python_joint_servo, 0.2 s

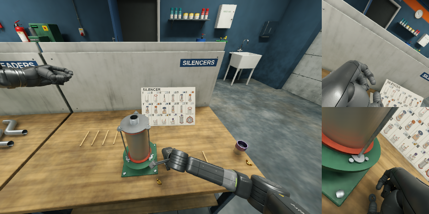R joints 42 30 -66 110 16 -78 60, 450 -69 8, 0 0 -100, 99 14 0, 16, tips 18 25 107, 17 69 108, 6 43 74, -10 40 66, -21 39 59. L joints 61 45 -6 88 76 -72 61, 591 313 469, 32 -88 -34, -94 -34 0, 7, tips 18 -31 107, 18 -63 108, 7 -44 74, -10 -40 66, -22 -39 59. Torso joints 278. Base. Head -5 31. Camera 108 -6 627, 82 -7 -56, -9 -100 1
right.servo_j([0.737, 0.527, -1.152, 1.919, 0.278, -1.370, 1.052])
right.gripper.move(0.016)
right.move_thumb(0.018, 0.025, 0.107)
right.move_index(0.017, 0.069, 0.108)
right.move_middle(0.006, 0.043, 0.074)
right.move_ring(-0.010, 0.040, 0.066)
right.move_little(-0.021, 0.039, 0.059)
left.servo_j([1.067, 0.792, -0.108, 1.542, 1.329, -1.258, 1.069])
left.gripper.move(0.007)
left.move_thumb(0.018, -0.031, 0.107)
left.move_index(0.018, -0.063, 0.108)
left.move_middle(0.007, -0.044, 0.074)
left.move_ring(-0.010, -0.040, 0.066)
left.move_little(-0.022, -0.039, 0.059)
torso.move(0.278)
base.move(0.000, 0.000, 0.000)
head.move(-0.087, 0.547)

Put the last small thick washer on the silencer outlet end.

right.servo_j([0.723, 0.525, -1.157, 1.902, 0.261, -1.347, 1.055])
right.move_ring(-0.010, 0.040, 0.065)
right.move_little(-0.022, 0.039, 0.059)
left.move_thumb(0.017, -0.031, 0.107)
left.move_index(0.019, -0.064, 0.108)
left.move_little(-0.021, -0.040, 0.059)
head.move(-0.086, 0.547)
